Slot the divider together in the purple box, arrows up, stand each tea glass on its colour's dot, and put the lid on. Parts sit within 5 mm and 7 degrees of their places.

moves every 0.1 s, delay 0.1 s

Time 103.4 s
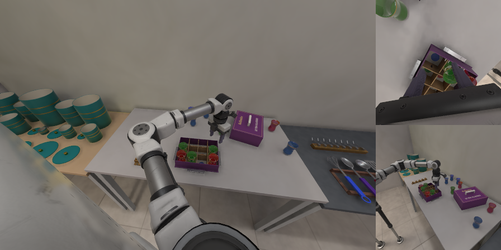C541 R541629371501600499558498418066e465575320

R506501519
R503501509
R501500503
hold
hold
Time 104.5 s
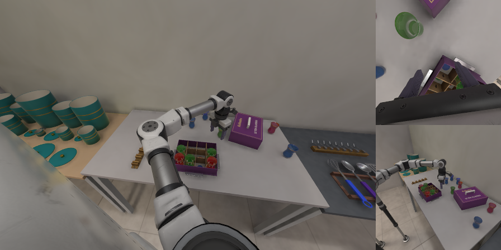C540 R544629378501600500557499418072e470575322

B558499500
B551499500
B538500500
B521500500
hold
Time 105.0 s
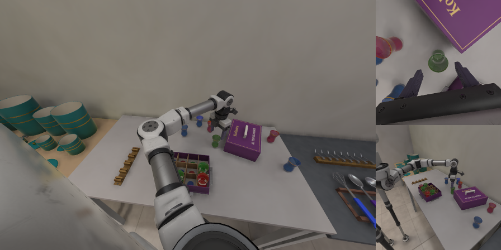C541 R543629377500600499557499418072e470575322

hold
hold
hold
hold
hold
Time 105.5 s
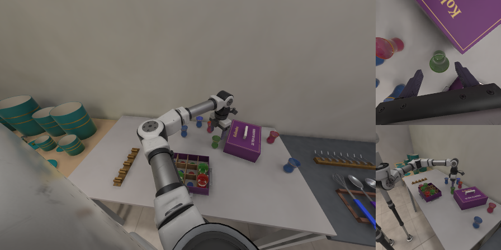C541 R543629378501600499557499418072e471575323

R500501500
R500509499
R500517498
R500523497
R501524498
R500522499
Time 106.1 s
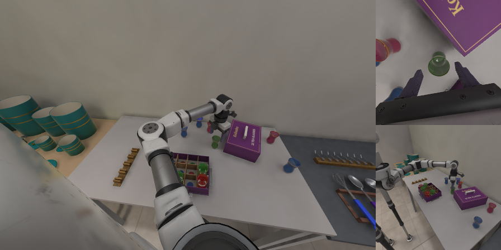C541 R543635377501600499557499418072e471578323

R501517500
R500510500
R500504500
hold
R500499500500500500471
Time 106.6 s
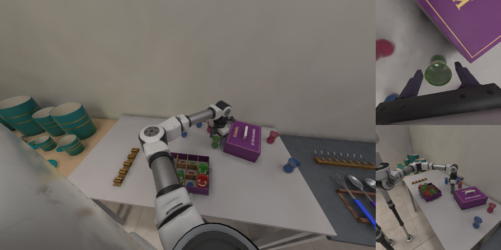C541 R544642377501600499557499418072e471581323

hold
R500500500
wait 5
R500500500500500500492
hold
hold
hold
hold
R500491500
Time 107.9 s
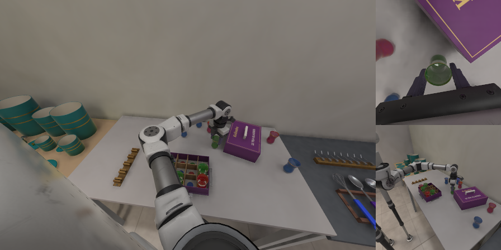C541 R544642377501600499557499418050e471581323

R499480499
R494467495
R487461488
R477462480500499500500
R469467472
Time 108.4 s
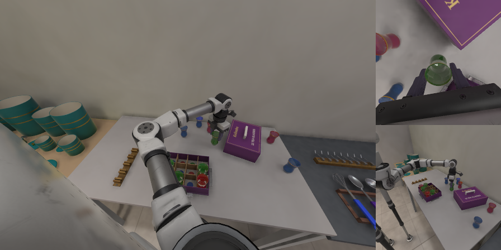C541 R540629374501600500557499418050e468575322

R463474467499498500500
R461478465e460493470
R460485464499498500500e460499467
R459491463499498501500
R460496464499498501500
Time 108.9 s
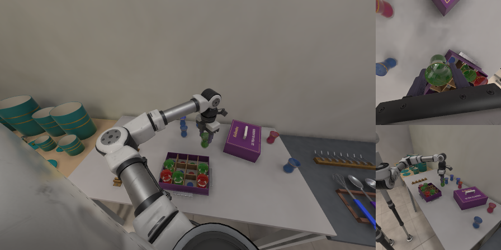C541 R522617357501600500559500419050e449570309

R464500467
R472501475500499500500
R482501483
R491501492499499500500
hold
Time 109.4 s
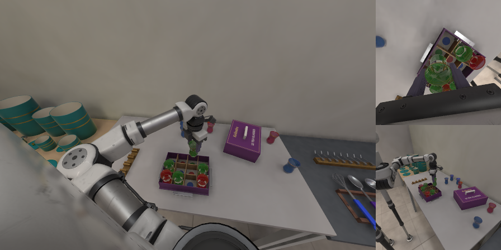C541 R507617344500600500561500420050e435571293

hold
hold
hold
R500508500
R501517500501501500500
R501526499
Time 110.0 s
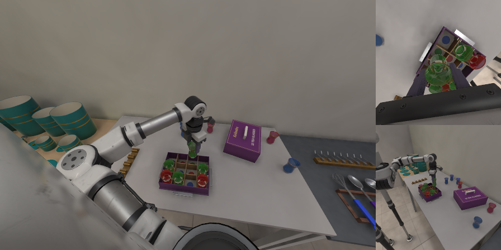C541 R507619344500600499561499421050e435572292

R500530500
R499532500
R499532500
R500527500
R500522500
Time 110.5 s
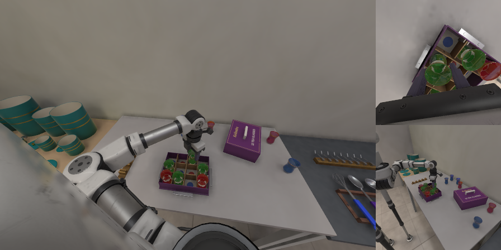C541 R507635344500600500560500420050e434579291

R500516500e501512500
R500512500500500500510
R500506500500500500508
hold
hold
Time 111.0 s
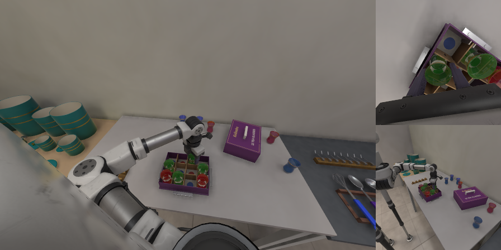C541 R507641344500600500560500420051e434583291

hold
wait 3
R500491500
R500481501
R499471506
R497468514500500500513
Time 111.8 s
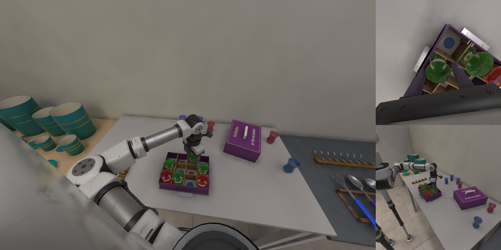C541 R507637344500600500560500420058e434582291

R493477530
R490489544
R488499553
R488501554
R488501554501499500500
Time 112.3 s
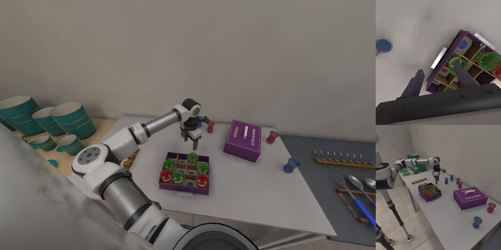C541 R503628360500600500560500420072e439576298

R488501554
R488501554
R488501553
R489500550
R490501545
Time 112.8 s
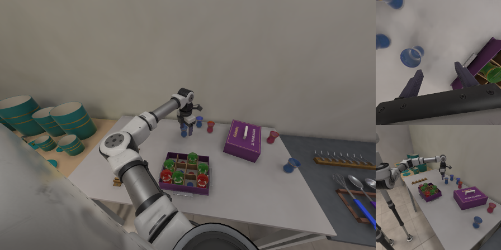C541 R497629387501600499561499421071e451575310

R492501534
R495501523
R497500512
hold
hold
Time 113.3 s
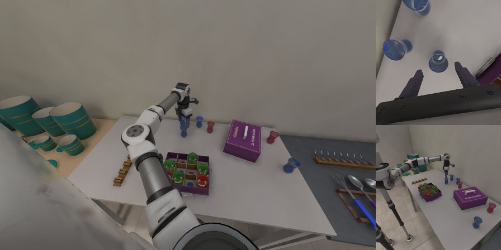C541 R494629402501600500561499421071e461575318

hold
R500510499
R500519498
R500526498
R500525499
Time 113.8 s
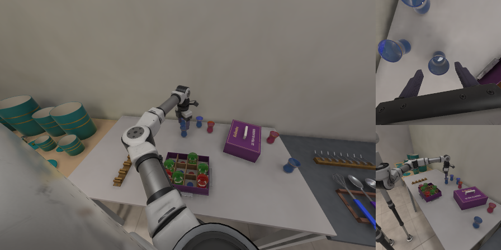C541 R494634401500600500561500421071e461576318

R500523499
R500518500
R500510500
hold
hold
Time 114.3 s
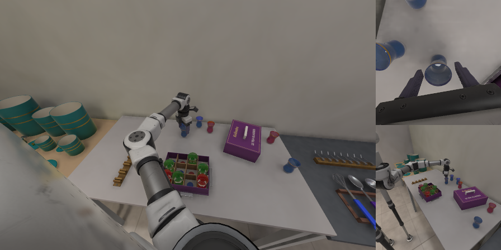C541 R494643401500600500561500421071e461581317

R500500500500500500472
hold
hold
hold
hold
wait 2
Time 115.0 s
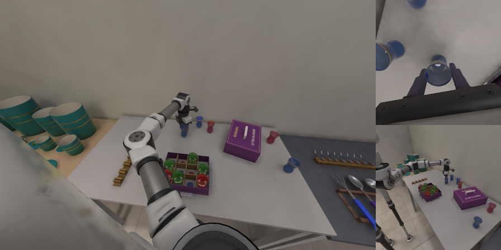C541 R494643401500600500561500421049e461581317

R500500500500500500494
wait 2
R500491500
R500481499
R500469492
R499465482
R498467468e474490481
R498474456e467494473
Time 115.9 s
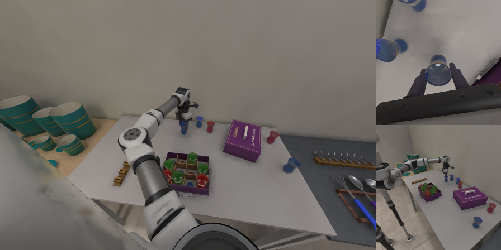C541 R494632398500600500561500421049e457576315

R498479450e466495470
R498481448e468492468
R498482448
R498484447
R498487446
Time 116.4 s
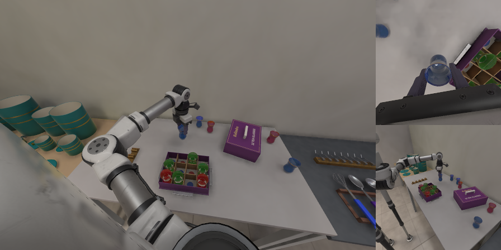C541 R493620375500600501561501421049e441572301

R498492445
R498497444
R498500445
R498501448
R498502454
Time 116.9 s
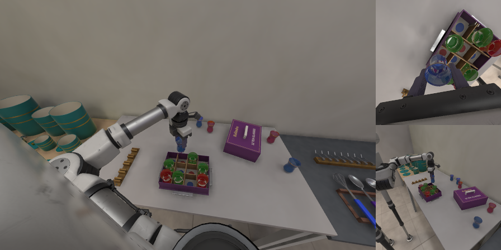C541 R492616348500600501561501421049e429570283

R499501465
R500501477e494507486
R500500489e497506494
R500501496499500500500e499501498
hold
